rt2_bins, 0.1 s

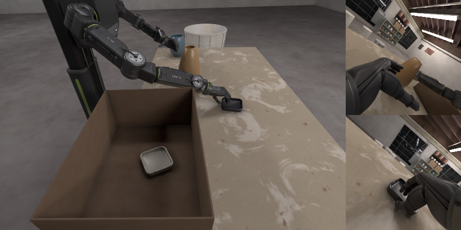R 725 -227 24, 36 10 -93, 93 8 37, 23, tips 13 22 104, 17 57 106, 3 57 106, -11 58 102, -23 59 92. L 421 73 215, -11 -99 -9, -99 11 2, 81, tips 13 10 103, 18 -89 104, 3 -89 105, -11 -90 102, -24 -88 86. Camera 543 -1051 572, -8 78 -62, 100 7 -4

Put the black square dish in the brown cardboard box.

0 128 129 127 128 128 128 182 128 128 128 128 128 128 128 128 128 128 128 128 128 128 128 128 128 128 128 128 128 0 128 128 128 128 128 128 128 128 128 128 128 128 128 128 128
